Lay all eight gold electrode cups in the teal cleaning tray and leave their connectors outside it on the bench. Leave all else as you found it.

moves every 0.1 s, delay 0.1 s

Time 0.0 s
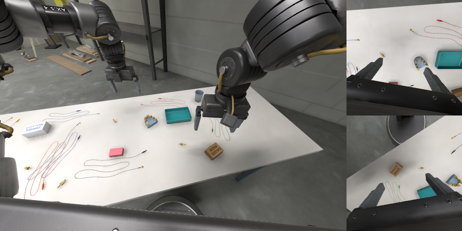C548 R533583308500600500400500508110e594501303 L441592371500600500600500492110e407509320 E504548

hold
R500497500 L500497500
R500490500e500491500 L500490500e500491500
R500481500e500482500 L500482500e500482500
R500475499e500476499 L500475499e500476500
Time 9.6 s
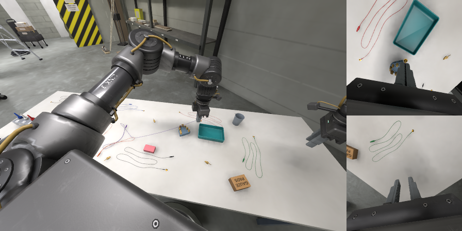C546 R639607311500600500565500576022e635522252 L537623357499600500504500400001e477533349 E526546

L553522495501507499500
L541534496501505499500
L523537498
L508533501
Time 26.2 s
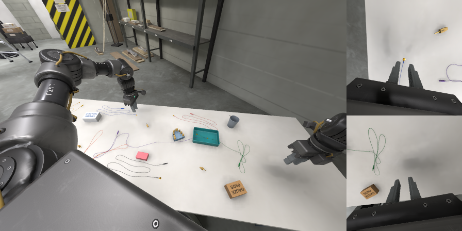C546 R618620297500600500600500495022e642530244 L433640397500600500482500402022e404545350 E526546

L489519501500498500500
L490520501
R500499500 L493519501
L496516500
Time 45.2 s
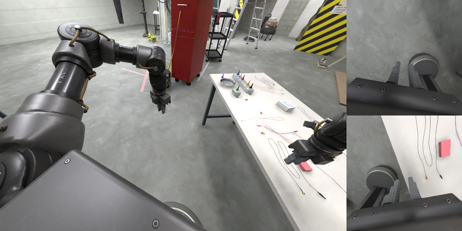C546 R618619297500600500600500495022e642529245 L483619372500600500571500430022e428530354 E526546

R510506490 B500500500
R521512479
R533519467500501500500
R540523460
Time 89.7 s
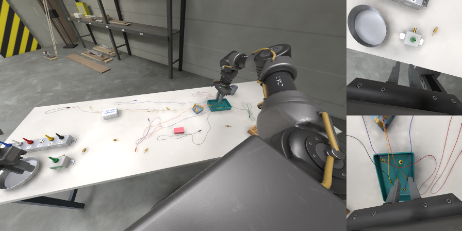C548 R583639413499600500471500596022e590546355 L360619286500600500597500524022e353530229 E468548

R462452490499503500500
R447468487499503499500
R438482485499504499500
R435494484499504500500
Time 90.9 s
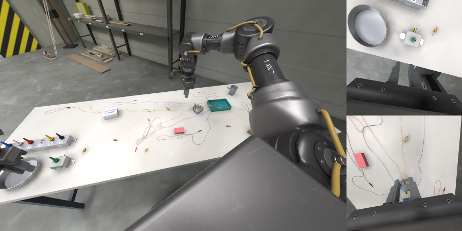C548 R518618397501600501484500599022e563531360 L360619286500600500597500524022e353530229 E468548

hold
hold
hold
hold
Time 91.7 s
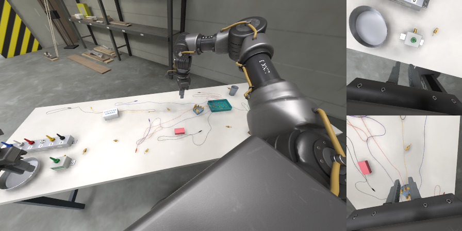C548 R512617397500600501484499599022e559531362 L359618287500600500597500524022e352530230 E468548

B530500497
B515500497
hold
hold
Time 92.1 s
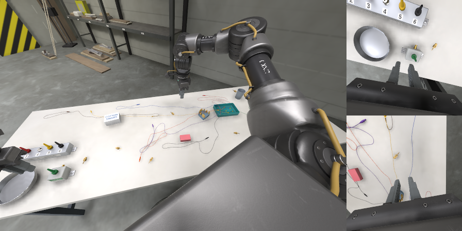C549 R513619395500600499484501599022e562531357 L361620285501600499597499524022e355530226 E468548

hold
hold
hold
hold
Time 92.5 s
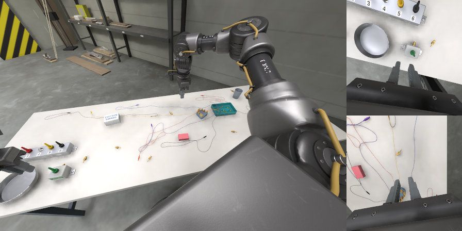C548 R512616397499600501484498599022e558531363 L359618287500600501597500524022e351530231 E468548

hold
hold
hold
hold
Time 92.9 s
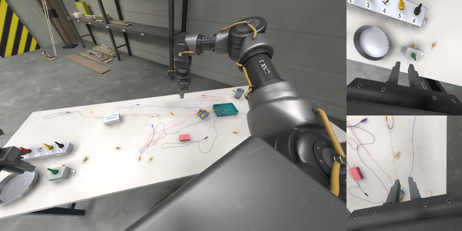C548 R513618396500600500484500599022e559531360 L360619286500600500597500524022e353530229 E468548

R485506498
R470510494500501500500
R454513488500502500500
R445514485500503500500
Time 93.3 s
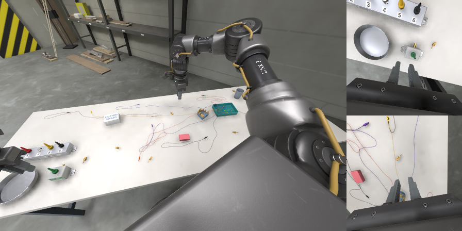C548 R507620395500600500484500599022e555532361 L360619286500600500597500524022e353530229 E468548

R438518484500504500500
R437520484500504500500
R439523485500504500500
R445524486500503500500
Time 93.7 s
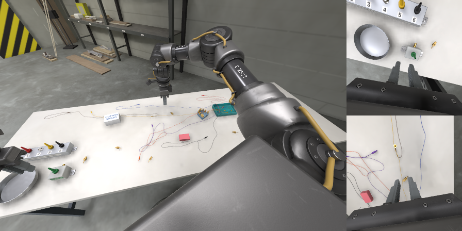C548 R483627389500600500489500599022e534538361 L360619286500600500597500524022e353530229 E468548

R461526489500502500500
R478525494
R492516498501501501500
R498507500
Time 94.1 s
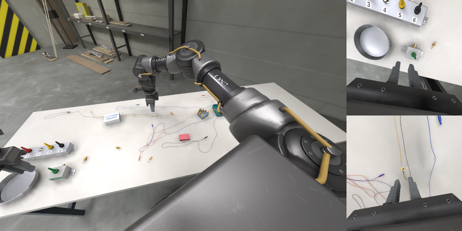C548 R466637385501600500492500600022e516547357 L360619286500600500597500524022e353530229 E468548

hold
hold
hold
R502506504500501500493
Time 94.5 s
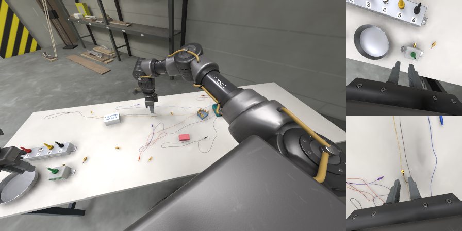C548 R465639385500600500493500600022e515548356 L360619286500600500597500524022e353530229 E468548

R504513509500503500500
R505519510499504500500
R504520510499504500500
R503519507500503500500
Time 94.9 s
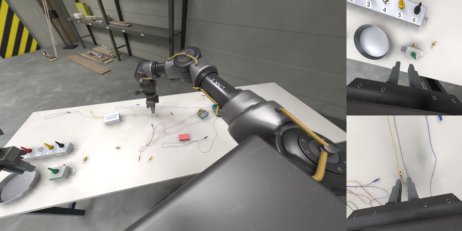C548 R466643387500600500496500600015e515551356 L360619286500600500597500524022e353530229 E468548

R502516504
R501513501
R501509501
R500505500
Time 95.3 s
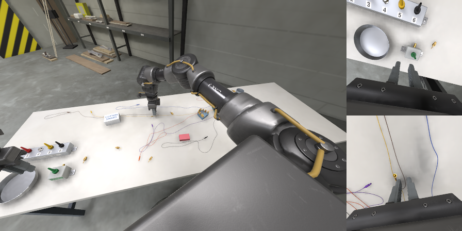C548 R467650389500600500499500600015e513557356 L360619286500600500597500524022e353530229 E468548

R500502500
hold
R500501500500500500485
hold
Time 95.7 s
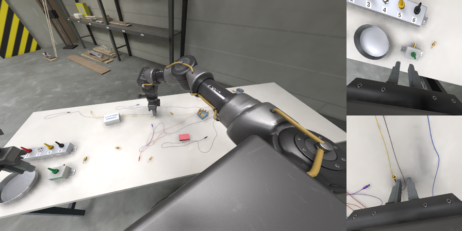C548 R467651390500600500499500600015e513557356 L360619286500600500597500524022e353530229 E468548

hold
hold
hold
hold
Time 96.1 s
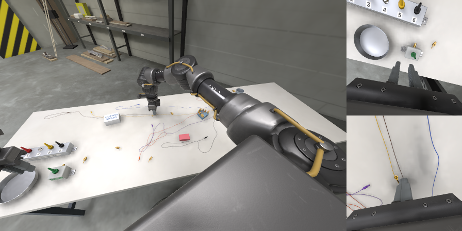C548 R467651390500600500499500600000e513557356 L360619286500600500597500524022e353530229 E468548

hold
R500497497
R500492494
R499488491
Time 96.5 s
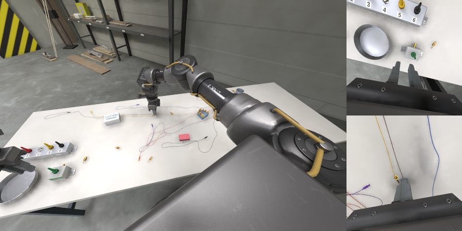C548 R467651389500600500499500600000e513557356 L360619286500600500597500524022e353530229 E468548

R499486488
R499487487
R499490489
R499495494
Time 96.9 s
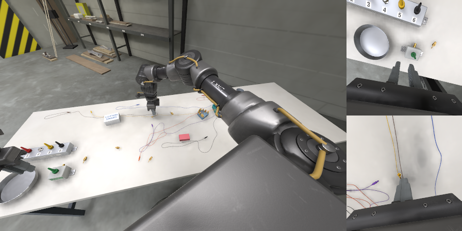C548 R467646385500600500499500600000e516553357 L360619286500600500597500524022e353530229 E468548

R500498498
hold
hold
hold
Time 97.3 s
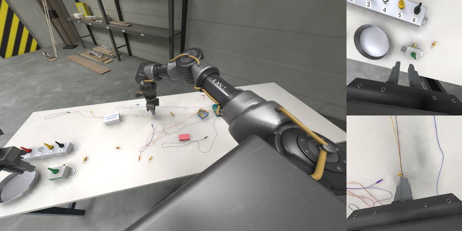C548 R467645383500600500499500600000e517552357 L360619286500600500597500524022e353530229 E468548

hold
hold
hold
R502491497
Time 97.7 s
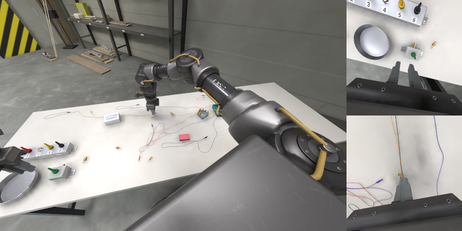C548 R467645383500600500499500600000e517552357 L360619286500600500597500524022e353530229 E468548

R505481494
R509469491
R513462488e520470504
R520459484500499500500e526461503
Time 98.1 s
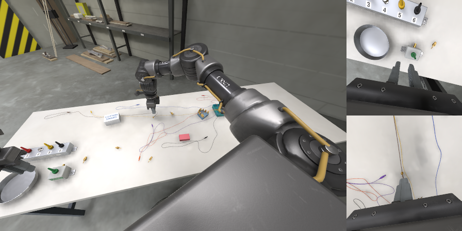C548 R469638381500600500499500600000e521547358 L360619286500600500597500524022e353530229 E468548

R529460480e535462503
R539467478e544471504
R545476477499499500500e548474502
R550485478499498499500e549478500
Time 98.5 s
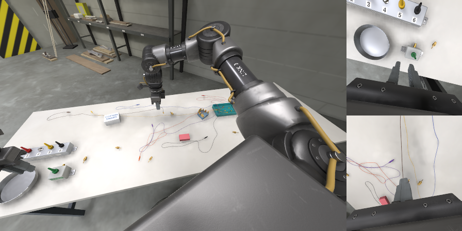C548 R479622374500600501498499600000e536533360 L360619286500600500597500524022e353530229 E468548

R552491477e550486499
R552495477499499499500e552494498
R552495478499499500500e554498496
R553495478499499500500e553499493
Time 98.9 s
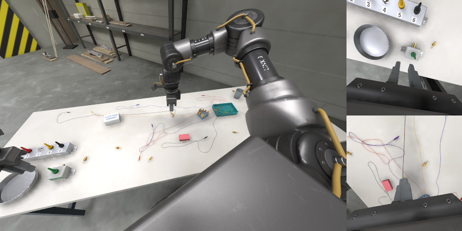C548 R500618364500600501496499600000e556526359 L360619286500600500597500524022e353530229 E468548

R553495478499499499500e553500491
R553496478499498499500e552503488
R554496481e555505484
R555497488e556507480
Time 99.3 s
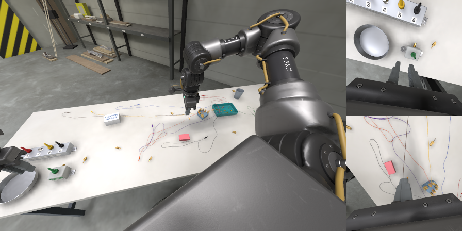C548 R521615355500600500494500600000e578526355 L360619286500600500597500524022e353530229 E468548

R557498497500499499500e557512477
R555499509e553512475
R552501519499498500500e546513474
R547502529
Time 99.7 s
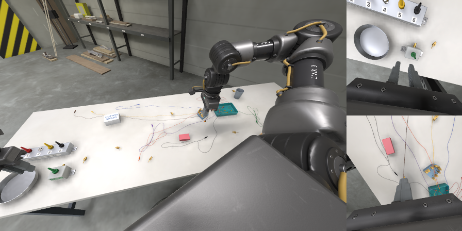C548 R543614353500600501493499600000e601531346 L360619286500600500597500524022e353530229 E468548

R544503536500499499500
R542503539500499499500
R541503540500498499500
R541503541
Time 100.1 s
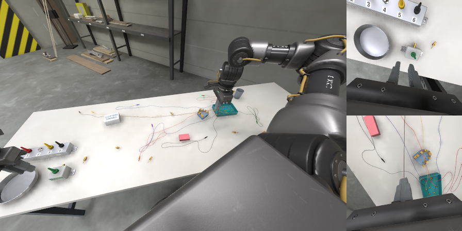C548 R562615366499600499491501600000e613537338 L360619286500600500597500524022e353530229 E468548

R541503541501499499500e503498497
R541503541501499499500e499500501
R540504540e494499505
R537509536
